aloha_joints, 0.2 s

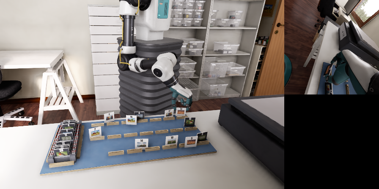R joints -4 4 113 29 -80 -41, 387 -173 52, 0 0 -100, 71 70 0, 27, tips 15 17 125, 15 75 125, 7 43 73, -10 40 65, -22 39 59. Torso joints 388. Base. Camera 857 -844 460, -69 61 -39, 66 75 2
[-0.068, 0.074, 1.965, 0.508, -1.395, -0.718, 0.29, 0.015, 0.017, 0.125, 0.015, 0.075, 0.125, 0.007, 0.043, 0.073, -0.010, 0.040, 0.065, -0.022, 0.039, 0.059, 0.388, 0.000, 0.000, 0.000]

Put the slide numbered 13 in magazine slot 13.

[-0.066, 0.079, 1.982, 0.511, -1.411, -0.707, 0.13, 0.016, 0.021, 0.124, 0.015, 0.071, 0.125, 0.007, 0.043, 0.070, -0.010, 0.040, 0.062, -0.021, 0.039, 0.057, 0.388, 0.000, 0.000, 0.000]
